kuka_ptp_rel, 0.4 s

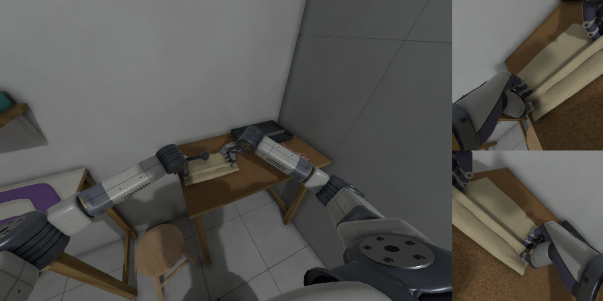R joints 40 46 -36 104 42 -76 29, 598 -263 19, 0 0 -100, 99 12 0, 13, tips 15 33 124, 21 61 127, 4 61 126, -13 64 123, -29 64 111. L joints 71 13 -79 88 38 -79 65, 602 -51 19, 0 -1 -100, -99 16 0, 12, tips 15 -34 124, 22 -63 126, 4 -60 126, -13 -63 123, -30 -65 111. Torso joints 518. Camera 128 -34 520, 71 -31 -63, -40 -92 0

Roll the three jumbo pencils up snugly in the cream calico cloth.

R: GRIP(42.0)
R: SET_thumb({thumb_x 0.6, thumb_y -1.0, thumb_z 0.1})
R: SET_index({index_x 0.1, index_y 2.5, index_z 0.1})
R: SET_middle({middle_x -0.1, middle_y 2.0, middle_z -0.5})
R: SET_ring({ring_x 0.3, ring_y -0.8, ring_z -2.7})
R: SET_little({little_x 0.4, little_y 0.9, little_z -0.5})
L: GRIP(42.9)
L: SET_thumb({thumb_x 0.7, thumb_y 1.6, thumb_z -0.4})
L: SET_index({index_x -1.6, index_y -3.4, index_z -0.5})
L: SET_middle({middle_x -0.1, middle_y -4.5, middle_z -1.8})
L: SET_ring({ring_x 1.1, ring_y -2.4, ring_z -0.6})
L: SET_little({little_x 2.1, little_y -3.4, little_z -0.3})
